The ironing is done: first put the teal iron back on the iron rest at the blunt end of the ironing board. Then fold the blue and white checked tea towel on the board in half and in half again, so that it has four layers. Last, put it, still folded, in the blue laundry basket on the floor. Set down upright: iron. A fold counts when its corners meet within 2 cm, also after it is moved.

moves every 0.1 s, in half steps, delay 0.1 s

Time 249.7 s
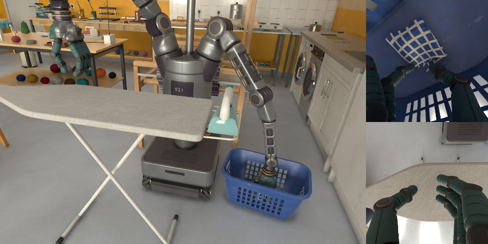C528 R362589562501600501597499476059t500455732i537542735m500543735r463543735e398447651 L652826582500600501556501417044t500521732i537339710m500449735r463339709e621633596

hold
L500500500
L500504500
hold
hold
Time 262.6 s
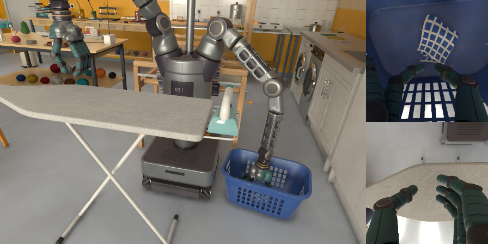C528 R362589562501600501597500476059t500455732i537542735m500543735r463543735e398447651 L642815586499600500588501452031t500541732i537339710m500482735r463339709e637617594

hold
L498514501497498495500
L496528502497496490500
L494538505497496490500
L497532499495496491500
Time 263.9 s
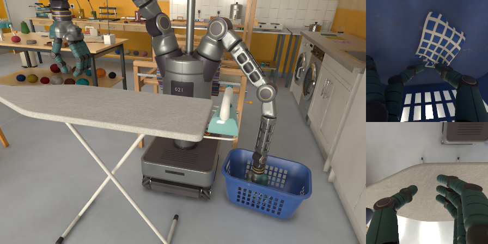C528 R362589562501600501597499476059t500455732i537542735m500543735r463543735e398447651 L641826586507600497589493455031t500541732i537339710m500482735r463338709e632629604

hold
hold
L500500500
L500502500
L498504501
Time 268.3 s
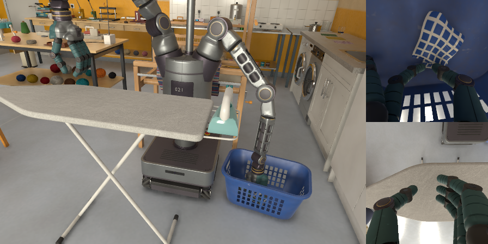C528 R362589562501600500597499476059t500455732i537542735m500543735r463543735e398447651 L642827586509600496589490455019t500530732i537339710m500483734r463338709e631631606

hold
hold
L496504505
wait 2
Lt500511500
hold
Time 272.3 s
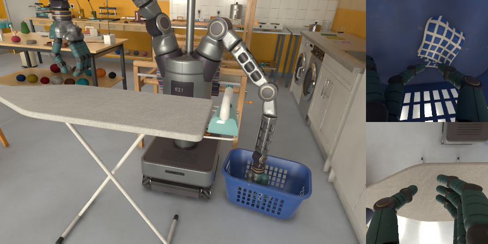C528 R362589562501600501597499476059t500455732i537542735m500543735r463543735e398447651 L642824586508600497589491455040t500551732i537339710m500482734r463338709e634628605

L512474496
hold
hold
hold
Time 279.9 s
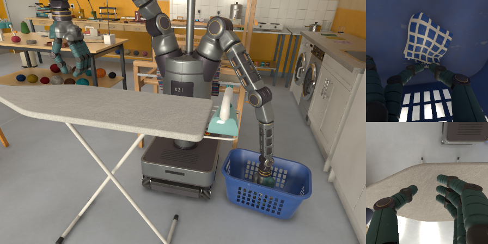C528 R362589562501600500597499476059t500455732i537542735m500543735r463543735e398447651 L650827580506600497587493451013t500520731i537339710m500479735r463338709e618632592

L495500503497500499500
hold
L496502505
hold
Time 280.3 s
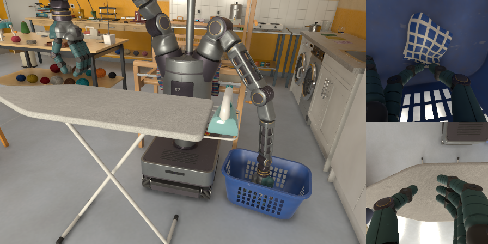C528 R362589562501600500597499476059t500455732i537542735m500543735r463543735e398447651 L650827580509600496586490451012t500520731i537339710m500479734r463338709e622631595

hold
hold
Lt500496501m500507501
hold
Lm500507500
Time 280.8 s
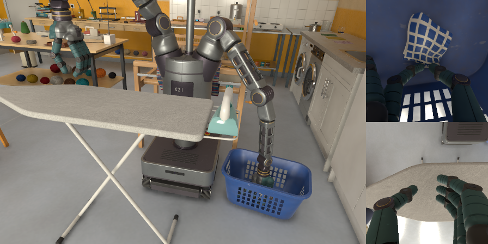C528 R362589562501600500597499476059t500455732i537542735m500543735r463543735e398447651 L650827580508600495586490451011t500520731i537339710m500480735r463338709e622631596

hold
hold
hold
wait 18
L495490507
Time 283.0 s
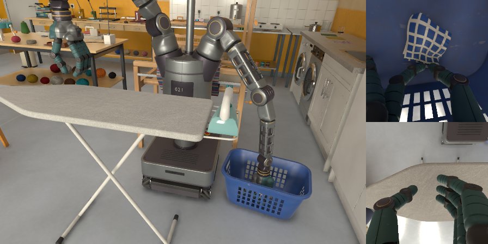C528 R362589562501600500597499476059t500455732i537542735m500543735r463543735e398447651 L650827580509600495586490451007t500518732i537339710m500482736r463338709e623631596

L495476507
L497464508501504502500
L496460506499508503500
L497466511500512504500
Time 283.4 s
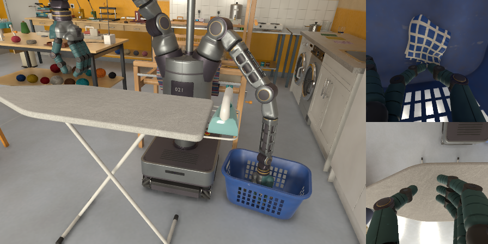C528 R362589562501600501597499476059t500455732i537542735m500543735r463543735e398447651 L649822581509600496586490449001t500516732i537339710m500486735r463338709e634625600

L497480513500512504500t500499500
L499490507
L498496505499502503500
L498496501
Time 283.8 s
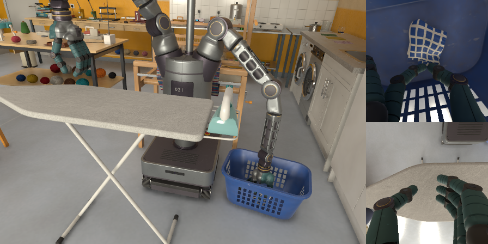C528 R362589562501600501597499476059t500455732i537542735m500543735r463543735e398447651 L649819582507600496582492444001t500516732i537339710m500486735r463338709e637622602

hold
L500496500t500508500m500493500
Lt500509498m500494499
Lt500510498m500494499
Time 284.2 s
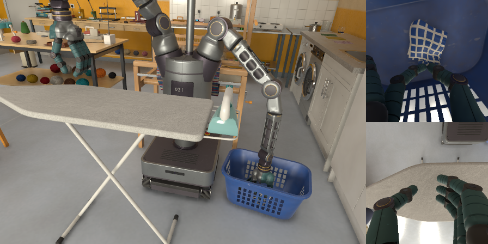C528 R362589562501600501597500476059t500455732i537542735m500543735r463543735e398447651 L649819582507600495582492444007t500519732i537339710m500484735r463338709e637622602

Lt500512500m500494499
Lt500515501m500493499
Lt500516501m500492500
Lt500513501m500491501
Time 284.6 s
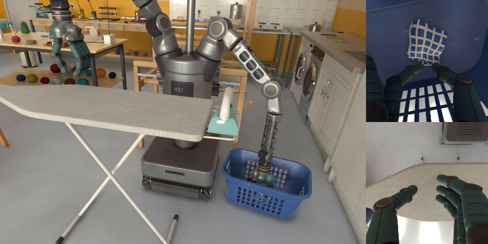C528 R362589562501600501597500476059t500455732i537542735m500543735r463543735e398447651 L649819582506600495582492444029t500533732i537339710m500476733r463338709e637622602

Lm500490501
Lt500504500m500490501
Lm500490501
Lm500493500
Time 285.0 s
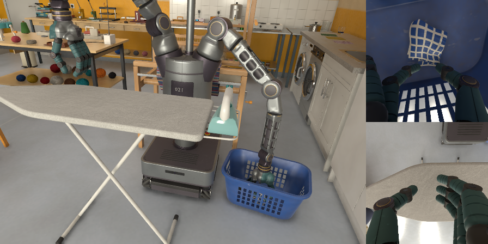C528 R362589562501600501597500476059t500455732i537542735m500543735r463543735e398447651 L649819582506600495582492444049t500543732i537339710m500466734r463338709e637622602

hold
hold
hold
L500500509500506500500t500501500r500497497
L502502517501512502500
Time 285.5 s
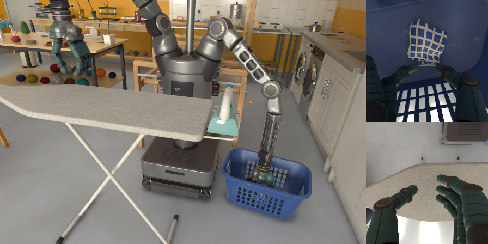C528 R362589562501600501597500476059t500455732i537542735m500543735r463543735e398447651 L649819582506600495582492444056t500544732i537339710m500459734r463338709e637622602

L505504527504516503500
L507504528504518503500r500499499
L506512524502516504500
L505518518501512502500
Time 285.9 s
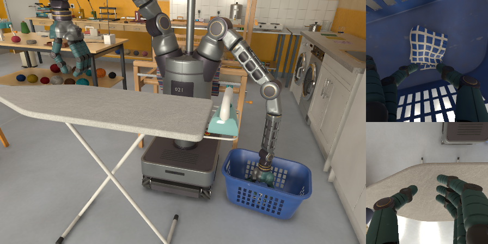C528 R362589562501600500597500476059t500455732i537542735m500543735r463543735e398447651 L650821586504600496576494436057t500544732i537339710m500459734r463336706e636623601

L501522511
L500520504502504499500
L500512500
hold
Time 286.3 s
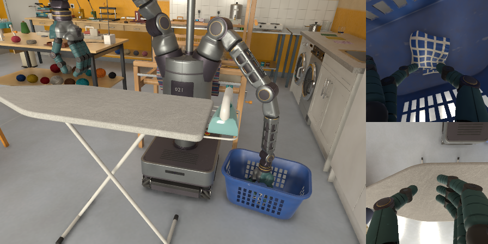C528 R362589562501600500597500476059t500455732i537542735m500543735r463543735e398447651 L650825589502600497573496431057t500544732i537339710m500459734r463336706e630629601

hold
hold
hold
hold
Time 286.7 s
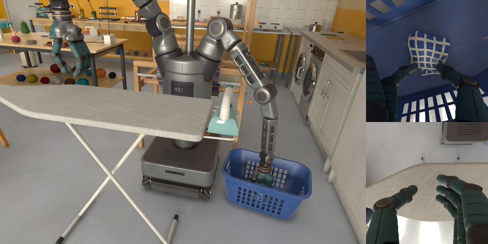C528 R362589562501600501597500476059t500455732i537542735m500543735r463543735e398447651 L650826589503600497572496431057t500544732i537339710m500459734r463336706e628630600

hold
L500500500
L500502500
L500502500
L500502500m500499500
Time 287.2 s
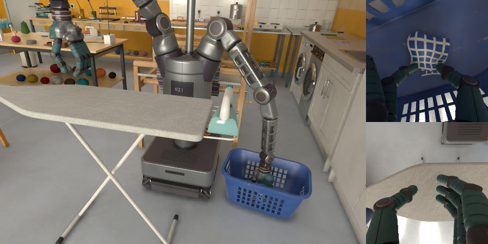C528 R362589562501600500597499476059t500455732i537542735m500543735r463543735e398447651 L650826589503600497572496431057t500544732i537339710m500459734r463336706e627630599

hold
Lm500499501
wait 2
Li500497497
Lt500495500m500504500
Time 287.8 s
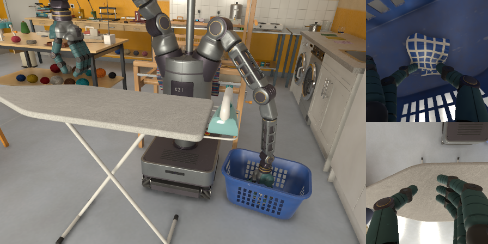C528 R362589562501600501597499476059t500455732i537542735m500543735r463543735e398447651 L650826589503600497572496431057t500544732i537339710m500458734r463336706e626630599

L498502501
Lt500495500m500504500
Lt500495500m500504500
Lt500495500m500504500
L499502503t500495500m500504500
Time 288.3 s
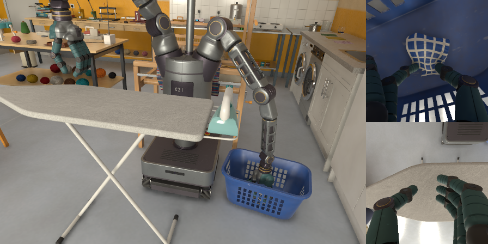C528 R362589562501600501597499476059t500455732i537542735m500543735r463543735e398447651 L650826589503600497572496431050t500540732i537341711m500462734r463336706e626631599

Lt500495500m500504501
Lt500495500
Lt500499500m500504500
Lt500501500m500501500
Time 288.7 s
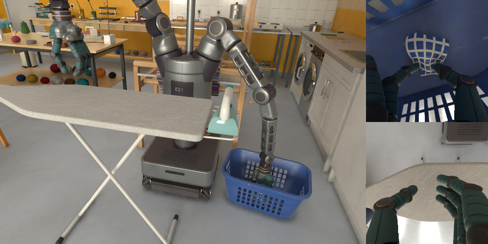C528 R362589562501600500597499476059t500455732i537542735m500543735r463543735e398447651 L651826589503600497572496431043t500536732i537341711m500464735r463336706e627630599

Lt500489497i500498498m500515496r500505504
Lt500479493i500502502m500529490r500510508
Lt500473490i500507506m500537485r500510508
L497500504t500477492i500510507m500529488r500510508
Lt500482494i500510507m500520492r500510507
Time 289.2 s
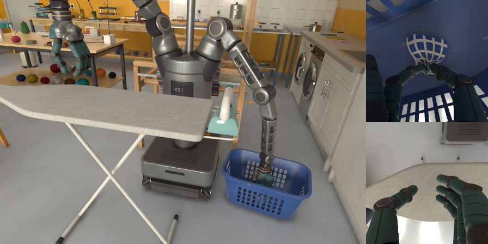C528 R362589562501600501597499476059t500455732i537542735m500543735r463543735e398447651 L651827589503600497572496431009t500523728i537345714m500486728r463344713e627631600

Li500507505m500519493r500511507
Lt500483494m500521492r500511507
Lt500482494i500498498r500511507
Lm500522490r500511506
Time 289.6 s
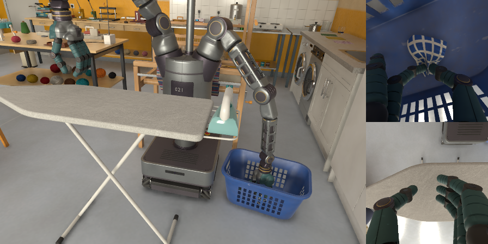C528 R362589562501600500597499476059t500455732i537542735m500543735r463543735e398447651 L651826589504600497572495431005t500520728i537360726m500487729r463359723e627630600

L496500505t500481493i500497498m500523490r500511506
L496494505t500481492r500511506
L494488505t500481492i500494496m500524489r500508504
L496480505t500481492m500525489
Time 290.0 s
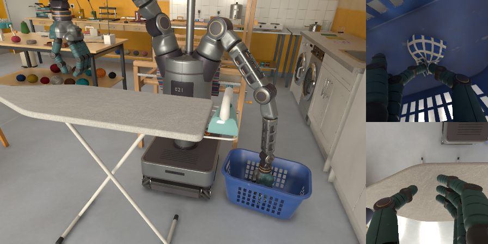C528 R362589562501600501597499476059t500455732i537542735m500543735r463543735e398447651 L651826589504600497572495431004t500519729i537363727m500487729r463371730e628630600

L499472503t500481492
L499458503m500526488
L499446503t500481492r500501500
L499440503t500480492m500527488
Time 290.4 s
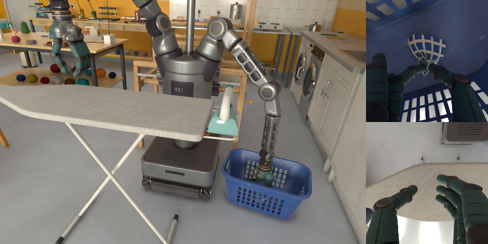C528 R362589562501600501597499476059t500455732i537542735m500543735r463543735e398447651 L650821589504600497572495431003t500518729i537364728m500487730r463375732e636624601

L497438504
L493432504500498504500m500527487
L492422506t500479491m500528487
L490416507503500505500m500528486
